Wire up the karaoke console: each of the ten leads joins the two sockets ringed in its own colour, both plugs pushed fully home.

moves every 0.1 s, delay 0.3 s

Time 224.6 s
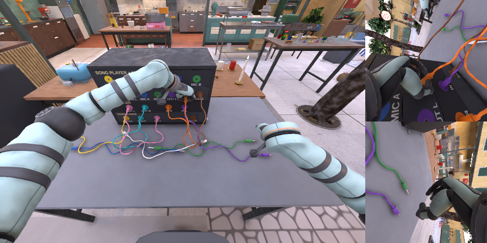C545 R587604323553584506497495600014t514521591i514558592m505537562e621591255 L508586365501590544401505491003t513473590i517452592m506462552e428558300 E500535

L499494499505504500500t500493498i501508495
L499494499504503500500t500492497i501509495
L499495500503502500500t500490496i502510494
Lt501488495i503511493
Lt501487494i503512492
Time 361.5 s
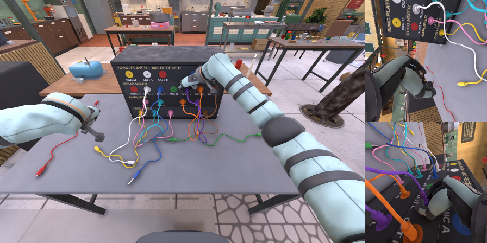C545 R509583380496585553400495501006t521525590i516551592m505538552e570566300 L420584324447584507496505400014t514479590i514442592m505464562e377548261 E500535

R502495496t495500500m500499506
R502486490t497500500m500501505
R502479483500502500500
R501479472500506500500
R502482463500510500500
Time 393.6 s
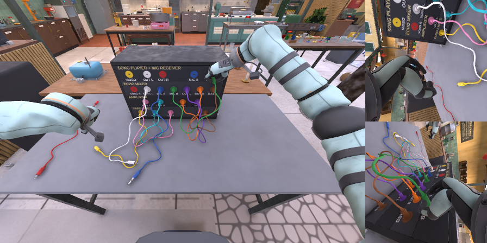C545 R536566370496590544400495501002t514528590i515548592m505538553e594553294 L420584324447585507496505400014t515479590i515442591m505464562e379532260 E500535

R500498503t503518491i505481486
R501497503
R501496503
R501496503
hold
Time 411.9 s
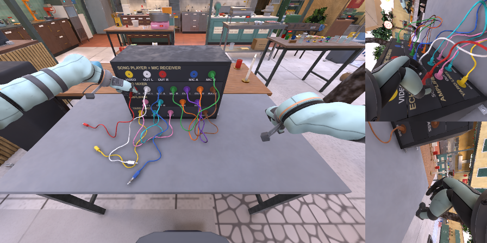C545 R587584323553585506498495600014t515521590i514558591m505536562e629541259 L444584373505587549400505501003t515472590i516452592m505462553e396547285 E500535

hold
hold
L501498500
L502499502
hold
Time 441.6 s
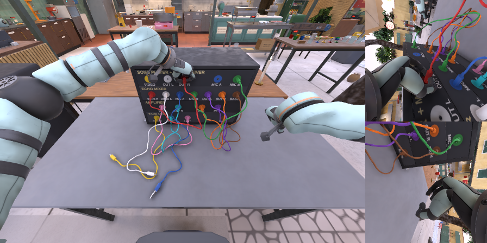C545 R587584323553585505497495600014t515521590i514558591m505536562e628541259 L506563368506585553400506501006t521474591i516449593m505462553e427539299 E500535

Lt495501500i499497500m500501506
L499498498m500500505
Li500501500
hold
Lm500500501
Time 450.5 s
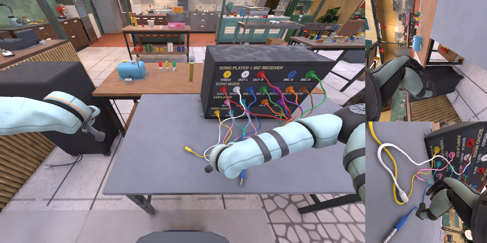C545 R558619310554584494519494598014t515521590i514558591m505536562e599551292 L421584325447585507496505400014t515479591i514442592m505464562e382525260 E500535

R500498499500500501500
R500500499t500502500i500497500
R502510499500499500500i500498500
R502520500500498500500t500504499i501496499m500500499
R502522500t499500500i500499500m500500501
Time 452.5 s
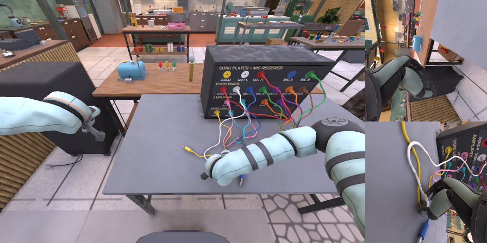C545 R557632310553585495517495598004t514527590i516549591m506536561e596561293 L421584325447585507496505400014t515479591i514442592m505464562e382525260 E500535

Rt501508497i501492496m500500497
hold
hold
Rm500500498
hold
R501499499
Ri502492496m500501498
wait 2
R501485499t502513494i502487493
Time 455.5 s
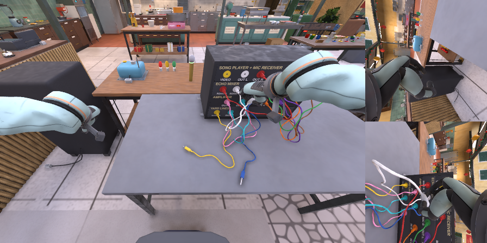C545 R564567338538585537436495576003t513527591i516549593m506538553e625538265 L421583325447585507496505400014t515479591i514442592m505464562e382525260 E500535

R508494515500481500500
R508494515501481500500
R508493515501481500500
R508493514501481499500
R508494515501481499500
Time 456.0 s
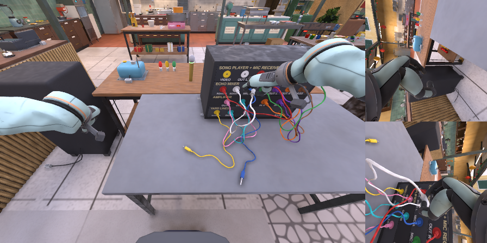C545 R568565347522585548413495549003t513527591i516549593m506538553e627540262 L421583325447585507496505400014t515479591i514442592m505464562e382525260 E500535

R507494515500482499500
R507494516500483500500
R505498522501486500500
R503503527501491499500
R501505527500496499500
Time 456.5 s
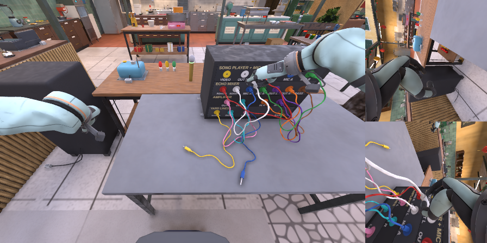C545 R572562356503585553401495515003t513527591i516549593m506538553e624545268 L421583325447585507496505400014t515479591i514442592m505464562e382525260 E500535

R500505523
R499503513
R500500503
hold
hold
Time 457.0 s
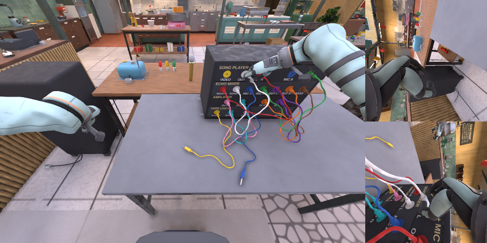C545 R574564370495585552400494499003t513527591i516549593m506538553e613548281 L421583324447585507496505400014t515479591i514442592m505464562e382525260 E500535

hold
hold
R499498499
Rt505521488
R499498498
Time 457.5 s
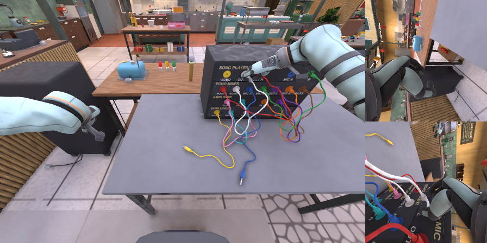C545 R574564371496585553400495500003t513527591i516549593m506538553e612548282 L421583324447585507496505400014t515479591i514442592m505464562e382525260 E500535

hold
hold
hold
hold
R499499501
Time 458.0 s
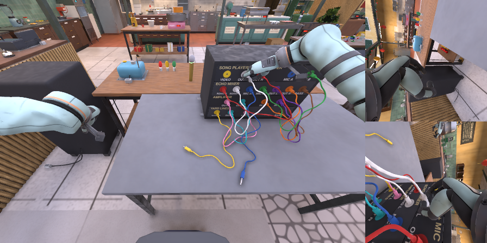C545 R573564371496585553400495500003t514527591i516549593m506538553e612548282 L421583324447585507496505400014t515479591i514442592m505464562e382525260 E500535

R499499503
R499498504
R499498504
R499499504
R500499504
R500498503
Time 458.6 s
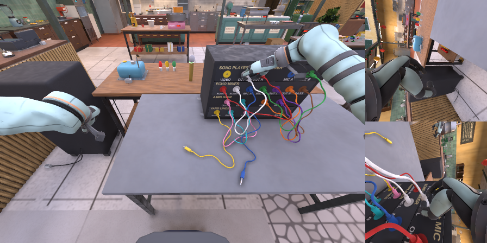C545 R573564373496585553400495500003t514527591i516549593m506538553e610548284 L421583324447585507496505400014t515479591i514442592m505464562e382525260 E500535

R499497502
R499496501
R500497500
hold
hold
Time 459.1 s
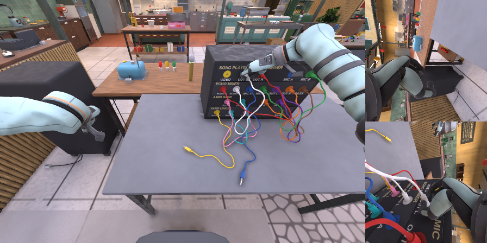C545 R573564375496585553400495500003t514528591i516549593m506538553e608548286 L421583324447585507496505400014t515479591i514442592m505464562e382525260 E500535

hold
hold
R500497499t504522485i505479483
R500497500t504524483i505478481
R500498501i505477481
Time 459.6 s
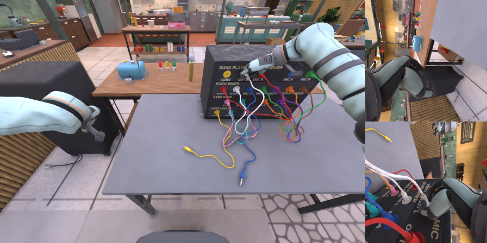C545 R573564376496585553400495500003t515528591i516549593m506538553e607548286 L421583324447585507496505400014t515479591i514442592m505464562e382525260 E500535

R501498503
R501498503
R501499503
R501499504
R501499504
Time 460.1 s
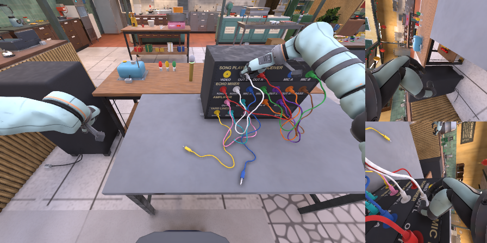C545 R573563377496585553400495500003t516528591i516549593m506538553e606547287 L421583324447585507496505400014t515479591i514442592m505464562e382525260 E500535

R502499505
R502499505
R502500505
R502500506
R502500507
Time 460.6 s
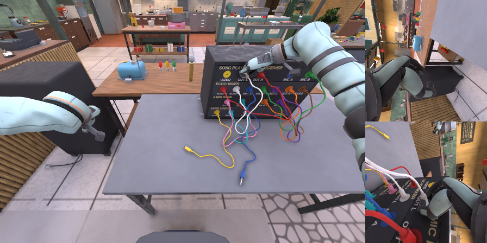C545 R573563379495585553400495500003t517528591i516549593m506538553e603547289 L421583325447585507496505400014t515479591i514442592m505464562e382525261 E500535

R502500508
R502500508
hold
hold
hold
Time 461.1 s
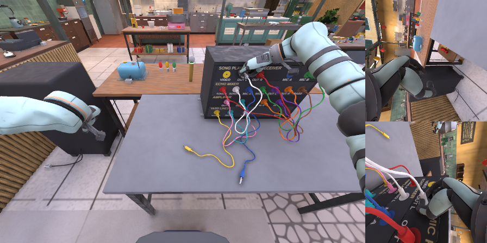C545 R573563381495585553400495499003t519528590i516549593m506538553e601547292 L421583325447585507496505400014t515479591i514442592m505464562e382525262 E500535

R502500501t499513493i502486492
R502500497t499500500i500499500
R501500497t500499500i500501500
Rt500498500i500502500
Rt500498500i500502500
Rt500497500i500503500
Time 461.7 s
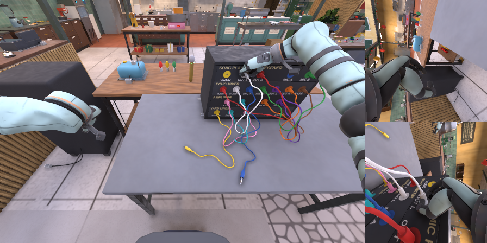C545 R573563380496585553400495500003t519528590i515549593m506538553e602547290 L421584325447585507496505400014t515479591i514442592m505464562e382525261 E500535

R500499498t498492500i499508499m500499504
Rt497495501m500500505
R501498497t496497500i499505499m500500505
Rt497500500i500501499m500500505
R500499497t498500500i500499500m500500504
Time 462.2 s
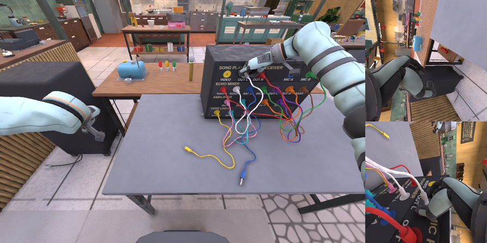C545 R573564379496585553400495500009t519524590i515554593m506537553e603547289 L421583324447585507496505400014t515479591i514442592m505464562e382525260 E500535

Rm500499504
Rt499500500
hold
R500492495
R501482488e507491494
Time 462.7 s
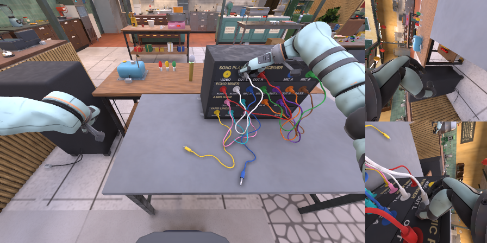C545 R573564379496585553400495500014t515521591i515558592m506537561e604547289 L421583324447585507496505400014t515479591i514442592m505464562e382525260 E500535

R501477477500503500500
R500479466500508500500
R498486457500511500500
R493495452500511501500
R485507457500503501500
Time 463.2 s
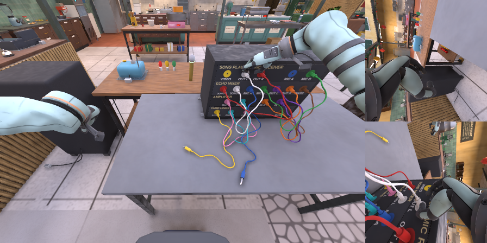C545 R574557372498585553400495504014t514521591i515558592m506536562e609544284 L421583324447585507496505400014t515479591i514442592m505464562e382524259 E500535

R477519469499492501500
R473526481499484500500
R471528486499481500500
R472528487499481500500e494516510
R473526486500481501500
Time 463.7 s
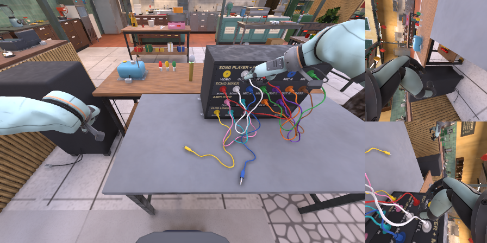C545 R566560352499584554400495507014t514521591i515558592m506536562e623543269 L421583325447585507496505400014t515479591i514442592m505464562e382525260 E500535

R473526486500481501500
R473526487500481500500
R472526487500481500500
R472527487500482500500
R473527487500482500500
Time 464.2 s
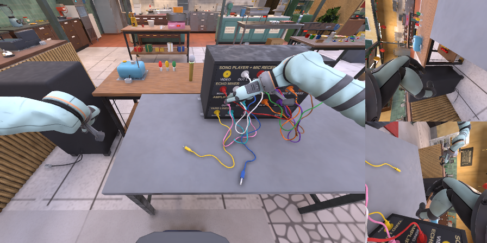C545 R550576345480585549404495471014t514521591i515558592m506536562e621553273 L421583324447585507496505400014t515479591i514442592m505464562e382525260 E500535

R473526487500481500500
R473526487500481500500
R473526487500482500500
R472528487500482500500
R471530487500483500500e473516514
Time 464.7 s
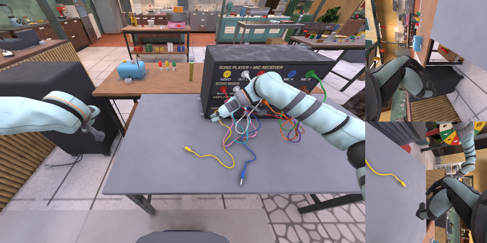C545 R534592338464585540421495439014t514521591i515558592m506536562e613564280 L421583324447585507496505400014t515479591i514442592m505464562e382525260 E500535

R470533487500487500500
R470537486500492500500
R474537487500496500500
R479530489
R487520492
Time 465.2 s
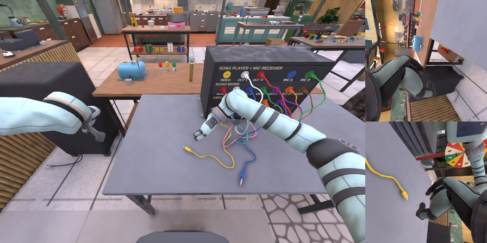C545 R518610331454585527442494419014t514521591i515558592m506536562e600575287 L421584325447585507496505400014t515479591i514442592m505464562e382525260 E500535

R495507496
hold
hold
hold
hold
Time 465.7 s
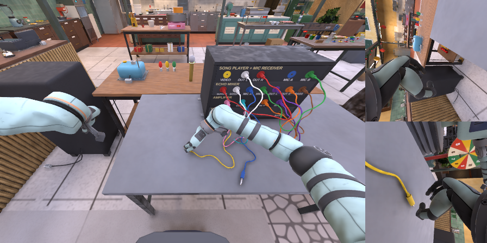C545 R509622327453585526444494417014t514521591i515558592m506536562e593584287 L421584325447585507496505400014t515479591i514442592m505464562e382525260 E500535

hold
R501498501
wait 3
R501510499500502500500
R501521499500503500500
R501523500
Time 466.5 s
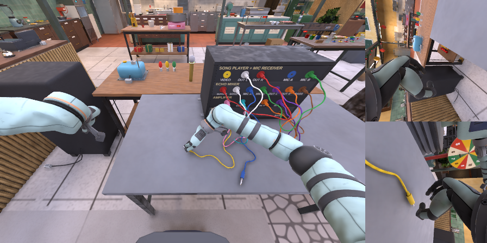C545 R510622328453585526444494417014t514521591i515558592m506536562e593584287 L421584325447585507496505400014t515479591i514442592m505464562e382525260 E500535

R501519500
R501510499
hold
hold
Rt500503500i500497500
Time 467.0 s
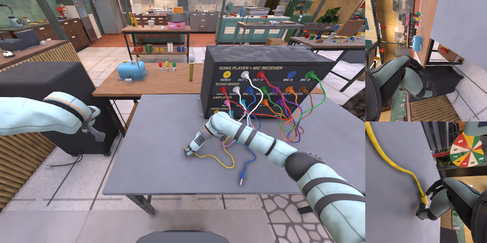C545 R510632328454585527442494419014t514521591i515558592m506536562e592589285 L421584325447585507496505400014t515479591i514442592m505464562e382525260 E500535

Rt500505500i500495500
Ri500495500
R500499499500501500500i500495500
Rt500502500i500495500
Ri501494500
R501498499t500502500i501494500
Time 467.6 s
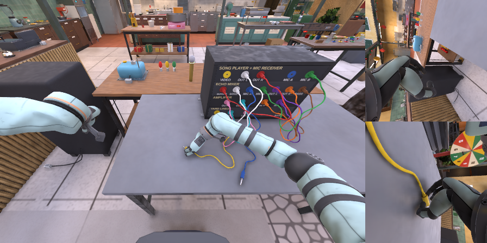C545 R510632328454585527442494419008t514524591i515554592m506536562e592589285 L421584325447585507496505400014t515479591i514442592m505464562e382525260 E500535

Rt500499499i500498499
Rt501503498i501497497m500500499
Rt501506496i501494495m500500497
Rt501507497
Rt500508497i501493497m500500497
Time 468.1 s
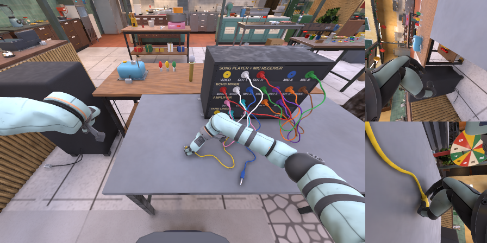C545 R510632328454585527441494419004t514525591i515549593m506536562e592589285 L421584325447585507496505400014t515479591i514442592m505464562e382525260 E500535

Rm500500497
Rt501508497
Rm500500497
R500496499t501510496i502491495
R500484499t502516492i503485491m500500498
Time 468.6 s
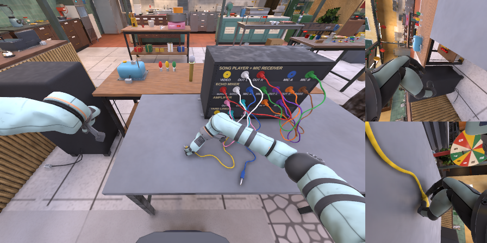C545 R510632328454585527441494419003t514526590i515548592m506536558e592589285 L421584325447585507496505400014t515479591i514442592m505464562e382525260 E500535

R501471499t502519489i504482487m500501498e506483507
R504462500500501500500t503520489i504481487
R507457501500504500500m500501498
R513455503500508500500t503520488
R519453506500512500500
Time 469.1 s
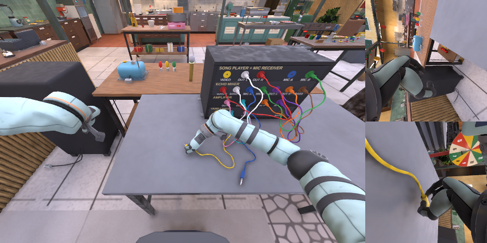C545 R510626328455585527441494419003t515527590i516548592m506537555e594586286 L421584324447585507496505400014t515479591i514442592m505464562e382525260 E500535

R523453507500514500500
R524453508500515500500
R524454508500515501500
R524454508500515501500
R524455510500515500500e515470492
